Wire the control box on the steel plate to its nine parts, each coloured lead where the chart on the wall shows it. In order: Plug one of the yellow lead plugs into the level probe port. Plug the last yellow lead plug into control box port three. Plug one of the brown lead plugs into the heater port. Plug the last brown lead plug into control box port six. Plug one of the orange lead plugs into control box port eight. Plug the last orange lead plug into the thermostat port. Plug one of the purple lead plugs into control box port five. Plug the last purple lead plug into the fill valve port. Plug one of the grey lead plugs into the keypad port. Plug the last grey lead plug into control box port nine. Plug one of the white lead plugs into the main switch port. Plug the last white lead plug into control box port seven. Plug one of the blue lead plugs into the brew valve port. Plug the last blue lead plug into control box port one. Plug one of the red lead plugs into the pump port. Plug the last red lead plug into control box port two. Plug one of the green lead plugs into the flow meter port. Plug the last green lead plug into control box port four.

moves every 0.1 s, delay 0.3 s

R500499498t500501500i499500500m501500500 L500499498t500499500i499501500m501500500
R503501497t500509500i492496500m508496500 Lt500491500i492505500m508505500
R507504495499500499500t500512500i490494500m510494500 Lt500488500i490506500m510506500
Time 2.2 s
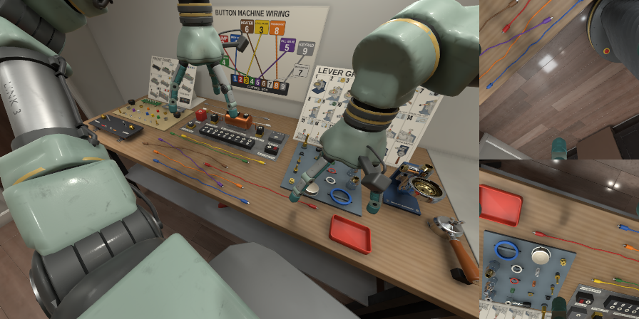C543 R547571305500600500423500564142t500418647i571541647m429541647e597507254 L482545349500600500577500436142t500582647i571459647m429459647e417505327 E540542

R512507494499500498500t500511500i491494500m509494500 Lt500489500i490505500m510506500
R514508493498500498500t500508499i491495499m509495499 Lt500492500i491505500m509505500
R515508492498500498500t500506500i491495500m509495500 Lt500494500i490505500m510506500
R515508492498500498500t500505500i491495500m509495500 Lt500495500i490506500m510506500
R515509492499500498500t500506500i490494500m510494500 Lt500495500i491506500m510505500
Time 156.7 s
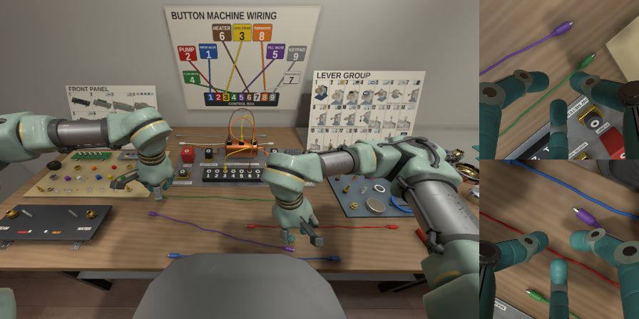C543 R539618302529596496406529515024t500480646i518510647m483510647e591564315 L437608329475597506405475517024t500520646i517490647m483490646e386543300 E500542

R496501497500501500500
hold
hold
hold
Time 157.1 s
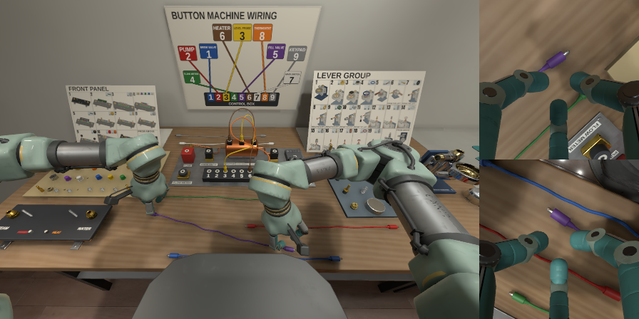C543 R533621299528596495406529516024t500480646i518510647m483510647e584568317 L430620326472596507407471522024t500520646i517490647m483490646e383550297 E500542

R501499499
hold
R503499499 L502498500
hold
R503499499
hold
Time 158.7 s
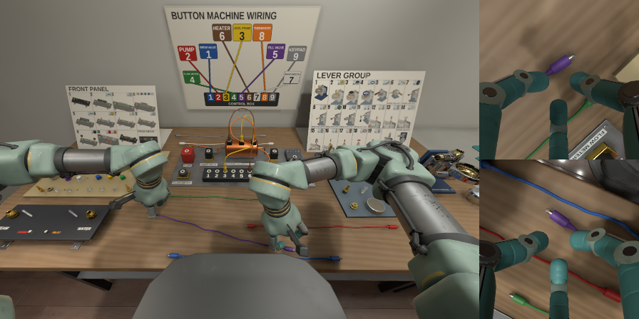C543 R533621299529596495406529517024t500480646i518510647m483510647e584568317 L430625326472596506407471521024t500520646i517490647m483490646e383553297 E500542

L500510499
L498506500
L495503500
L493503500t500500501
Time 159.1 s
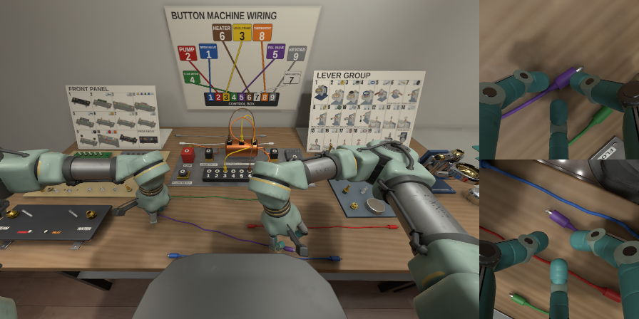C543 R533621299529596495406529517024t500480646i518510647m483510647e584568317 L429632325471596506407471521024t500520646i517490647m483490646e383557297 E500542

L491503501
hold
Lt500501501i496502500m503502500
L498502499i496502500m503503500
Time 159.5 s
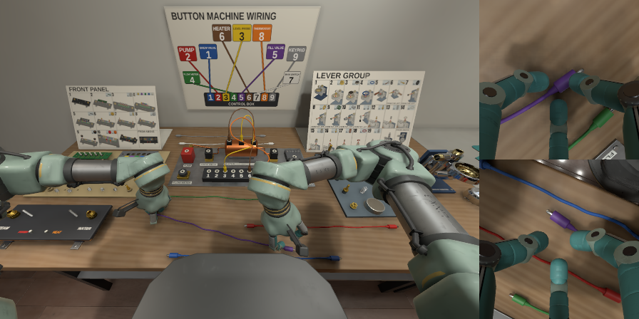C543 R533621299528596495406529517024t500480646i518510647m483510647e584568318 L428633326471595506407470521023t500519645i517490647m483490646e382558297 E500542

Li496502500m503502500
Lt500501500i497502500m504502500
Lt500497499i497502499m502501499
Lt500494498i494504497m505503497
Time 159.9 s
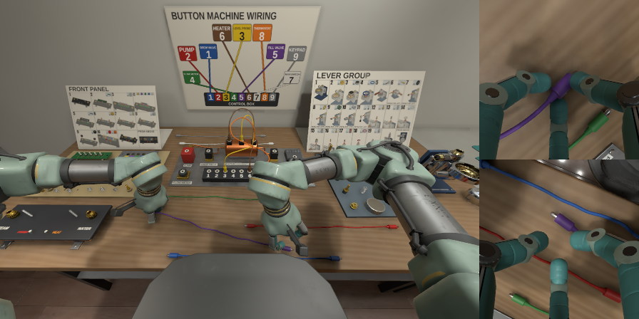C543 R533621299529596495406529517024t500480646i518510647m483510647e584568318 L426633326471596506407470521020t500520647i514492647m485491646e381558296 E500542

hold
Li495503497
L500500499
Lt500495498i494504496m504503497
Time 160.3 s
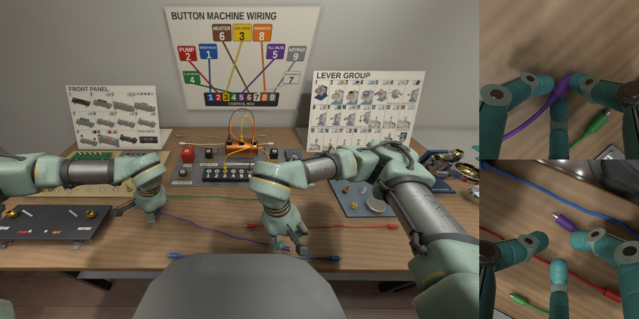C543 R533621299529596495406529517024t500480646i518510647m483510647e584568318 L426633326471595506407470521014t500519646i512493646m489493645e381558296 E500542

Lt500494498i493505496m505503497
L500497498t500493498i492505496m507504497
L501492498t500493497i491506495m507505496
L505484497t500492497i490507494m508505495
L511477497m509505495
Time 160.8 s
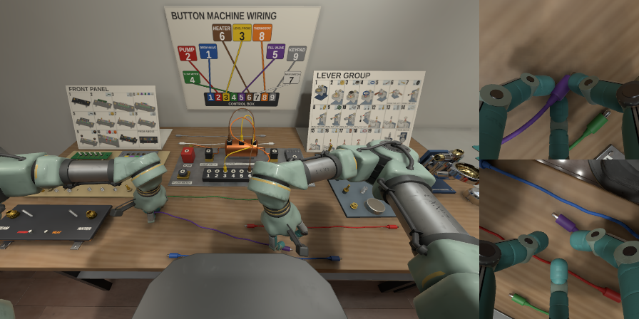C543 R533621299529596495406529517024t500480646i518510647m483510647e584568317 L426633326471595506407470521014t500518645i511493645m489493645e381558296 E500542

L519475495t500493497i489506493m511504494
L527476493t500492496i488507493m512505494
L532478491t500491496
L532480491
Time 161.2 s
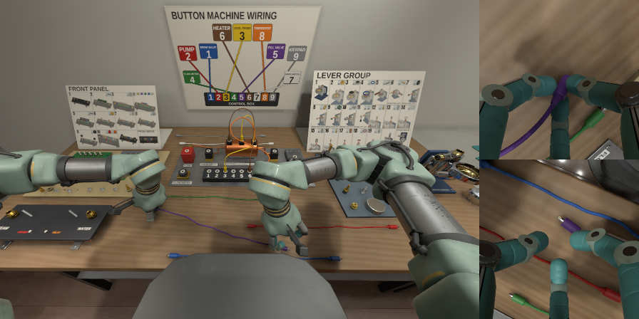C543 R533621299529596495406529517024t500480646i518510647m483510647e585568317 L427630325471596506407471521010t500516645i510495645m489495644e381556296 E500542

L523486493m512504494
Li487506492
hold
Lt500492496
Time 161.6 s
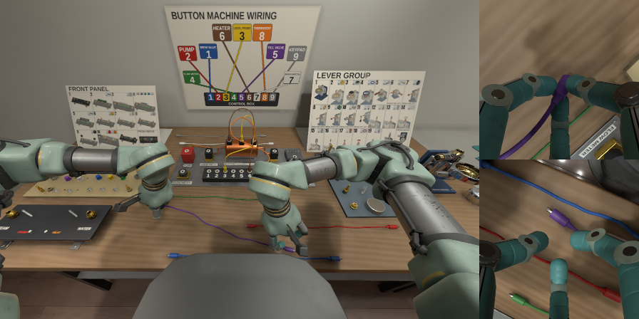C543 R533621299529596495406529517024t500480646i518510647m483510647e584568317 L436623323471596506407471521009t500516645i510495645m490495644e387553301 E500542

hold
hold
R506508496500501500500
R511516493500503500500 L501498499
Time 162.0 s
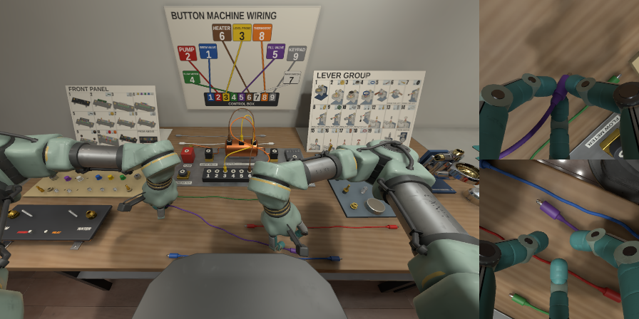C543 R533621299529596495406529517024t500480646i518510647m483510647e584568317 L439621322471596506407471521009t500515645i510494645m490495644e389552303 E500542

R516523490500504500500
R516524491501505500500 Lm513504493
R513520493
R507514496
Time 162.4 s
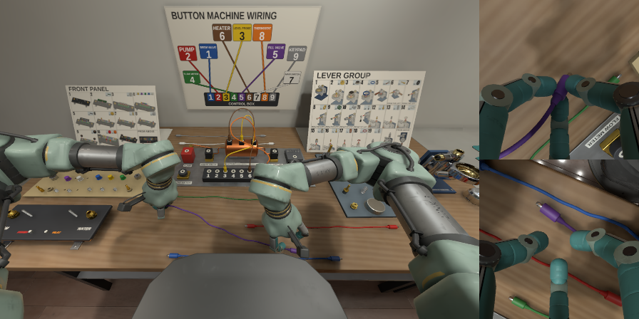C543 R534623298529596494406529518024t500480646i518510647m483510647e586569317 L439621322471596506407471521009t500515645i510494645m490495644e389552303 E500542

R502509498
R500507499
R500507499 L500499499
R501507499
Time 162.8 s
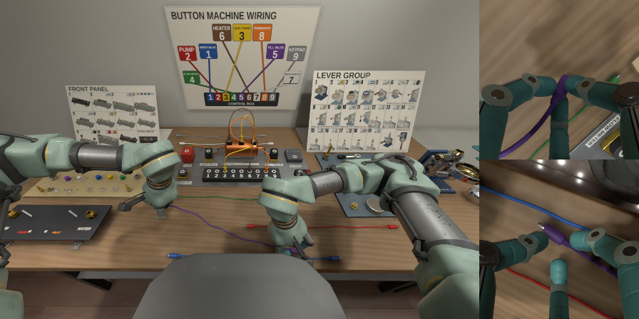C543 R539630296528596494407529522024t500480646i518510647m483510647e590575314 L439621322471596506407471521009t500515645i510494645m490494644e389552303 E500542

R503505498
R506504498
R508503497t500500501
R509503497
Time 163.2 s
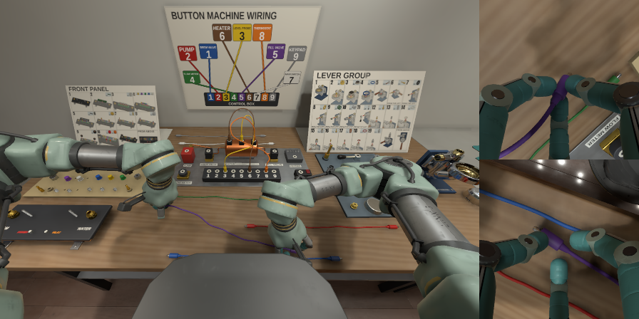C543 R539633296529596494407529522024t500480646i518510647m483510647e590576313 L439621322471596506407471521009t500515645i510494645m490494644e389552303 E500542

R508503497t500498502 Li487505492m513503493
Rt500498501i496498500m505497499
hold
Ri496498500m505497500
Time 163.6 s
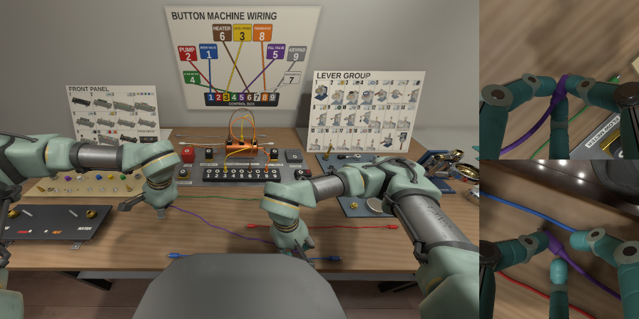C543 R540633296529595494407530522024t500480646i518510647m483510647e592576313 L439621322471596506407471521009t500515645i510494645m490494644e389552303 E500542

Ri496498500
Rt500501500i499500500m501500500
Rt500507498i493497497m507496496 Lt500493497m513503493
Li486506493
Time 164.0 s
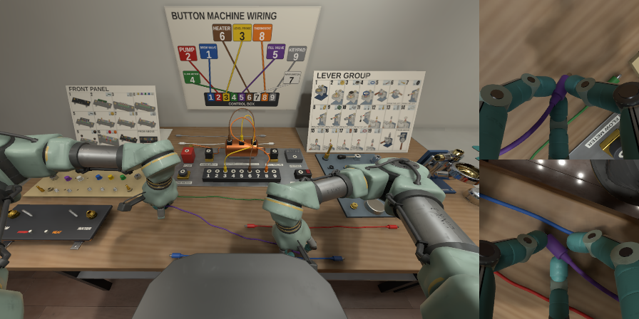C543 R541633295529596493407529522019t500479647i515508646m487507646e593577312 L439621322471596506407471521009t500515644i510494645m490494644e389552303 E500542

Ri494497497
R501501499t500507498i494497497m506496497
Rt500507497i493496496m507495496 Li485506492m513504493
R501500499t500508497i492495496m509495495
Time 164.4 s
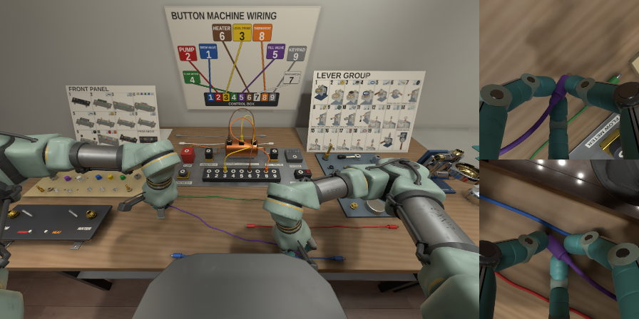C543 R541633295529596493407529522014t500480646i512507646m489506646e593577312 L439621322471596506407471521009t500515645i510494645m491493644e389552303 E500542

R501497500t500509496i491495495m510494494
R500492500t500509496i490494495m511493494 Lt500494497i485506491
R496485501t500510496i489494494
R491476501t500510496i488494494m512493493 L502497499
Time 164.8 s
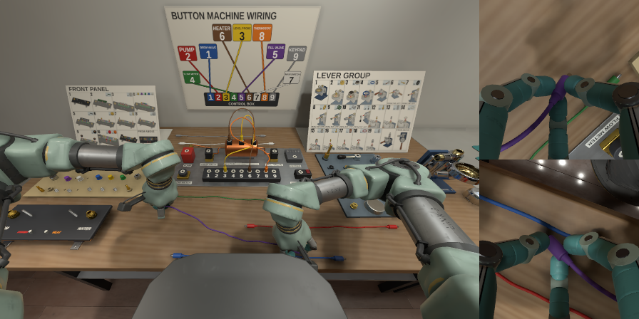C543 R542633295529596493407530522013t500481646i512507645m490506646e593577312 L439621322471596506407471521009t500514645i510493645m491493644e389552303 E500542

R486464503i487494493m513493492 L508486500501498500500
R484453505t500509495i487493492 L516473501502496500500
R487447511500498500500 L522463501503494500500
R493445518501496500500t500509496m514493492 L525459501503493500500i485505491m514504492
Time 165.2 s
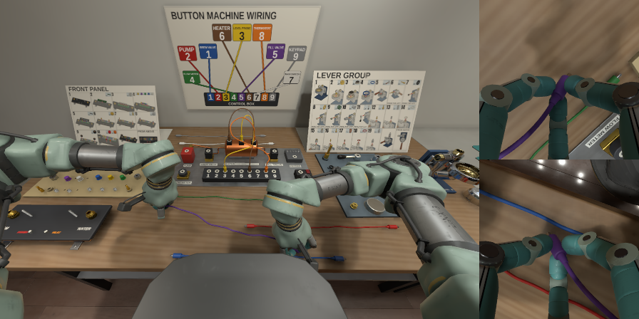C543 R540630296528596494407529522009t500485645i511505645m490505645e592574313 L439621322471596506407471521009t500514645i510494645m491493644e389552303 E500542

R501448527502493500500 L526459501502493500500
R507452533503491500500 L526458502502493500500
R512455537503490500500 L526458502502493499500
R513456539503490500500 L526458501503493499500
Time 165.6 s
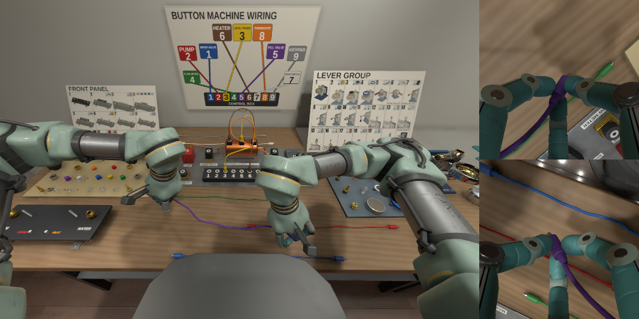C543 R536614299529596494407529521009t500485645i511505645m491505645e587563317 L445612323471595507406470515009t500514645i510493645m491493644e394547306 E500542

R514456539503490500500 L526458501503493499500
R513457538504491499500 L525460501503493500500
R511463532503492499500 L521466501502494500500i484505491
R509472524503494499500 L516474500501495500500t500495497
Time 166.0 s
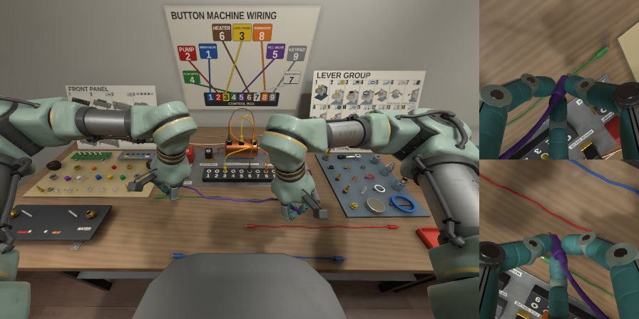C543 R539598312529596501405528511009t500485645i511505645m491504645e593543314 L454597324471596507405471506009t500514644i510493645m491493644e403536310 E500542

R505483514 L509484499
R502491506501498500500
Lt500495498
L500498499
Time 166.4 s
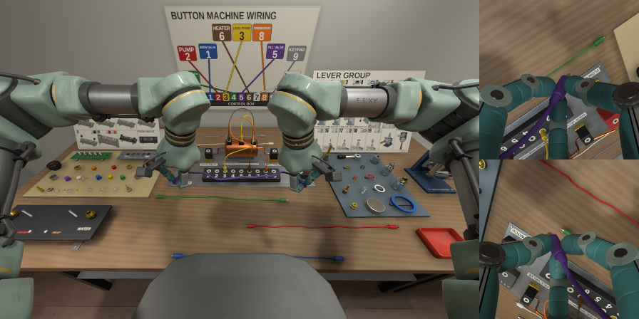C543 R542587322529596506404529504009t500485645i511505645m491504645e595534311 L460587324471595507404471499009t500514644i510493645m491493644e408531311 E500542

hold
Ri487495493m513493492
hold
hold
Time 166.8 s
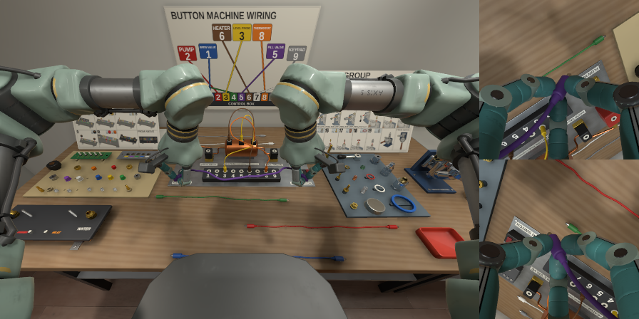C543 R543585324529596507404529502009t500485645i511505645m491504645e595532310 L461585324471595507404471498009t500514644i510493645m491493644e409530311 E500542

L499499499m515504492
R499499498
hold
hold
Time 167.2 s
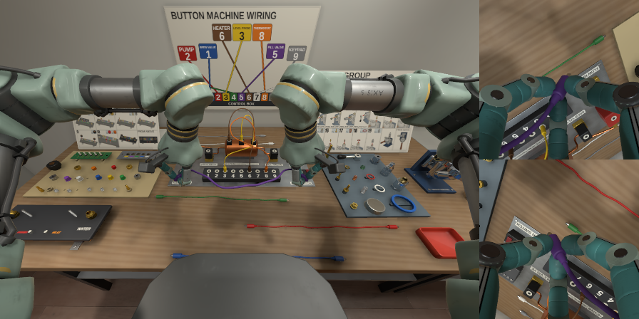C543 R543585324529596507404529502009t500485645i511505645m491504645e595532310 L461585324471595507404471498009t500514644i510493645m491493644e409530311 E500542

hold
R503498517502505505500 L511499505501497500500
R507498535503511511500 L523499511501493500500
R510497551505516516500 L533498517502491499500
